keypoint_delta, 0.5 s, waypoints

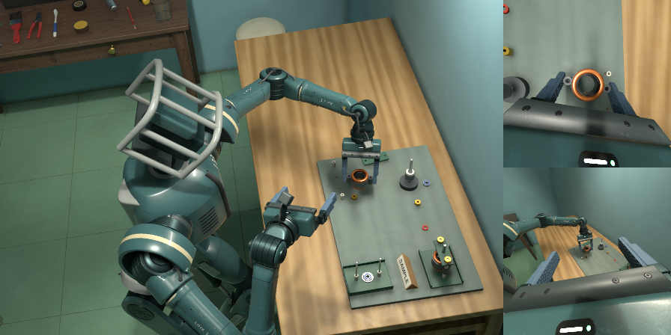R 12 1203 966, 43 25 87, 90 -21 -39, 110. L 173 1558 1304, -8 89 -46, -99 -1 16, 78. Base. Camera 1635, -7 75 66, 100 10 0

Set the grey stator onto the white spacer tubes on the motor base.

R500500500 L479456299530499478514500518 B500500500
